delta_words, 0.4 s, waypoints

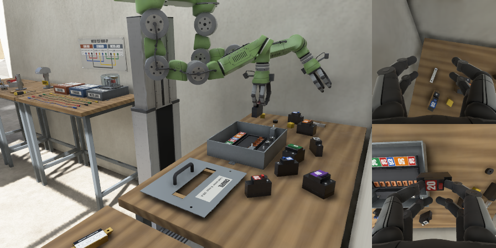R 334 319 1205, 2 100 -1, 58 0 81, 35, tips 18 -24 147, 18 26 147, -18 11 142, -18 -11 142. L 679 276 1324, 53 80 -28, -46 0 -89, 70, tips 18 43 147, 18 -43 147, -18 -43 147, -18 43 147. Base. Camera 485, -1 32 95, 100 4 0

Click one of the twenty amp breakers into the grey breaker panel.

R left 2 up 4 near 18 ccw 32 close 14t500505499i500493498m500508503r500492503 L up 1 open 1t500500500i500500500m500500500r500500500 B500500500
